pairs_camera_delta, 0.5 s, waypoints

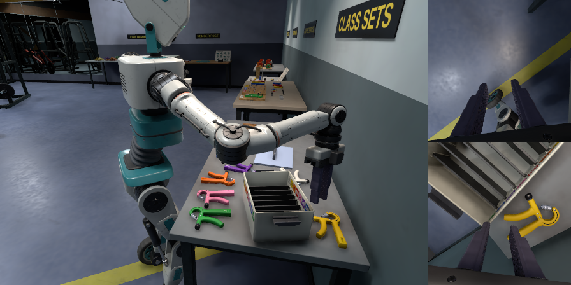R 325 170 738, -2 96 27, 83 -14 54, 34. L -209 -257 1581, 1 92 40, 99 6 -16, 40. Base. Camera 606, -1 -92 -40

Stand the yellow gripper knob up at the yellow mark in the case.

R: position x=+81 y=+54 z=+24 rotation rx=-7.0 ry=+40.9 rz=+10.4 | L: position x=+1 y=+0 z=-1 rotation rx=-0.1 ry=-0.4 rz=-0.4 | base forward=+0 left=+0 turn_left=+0.0
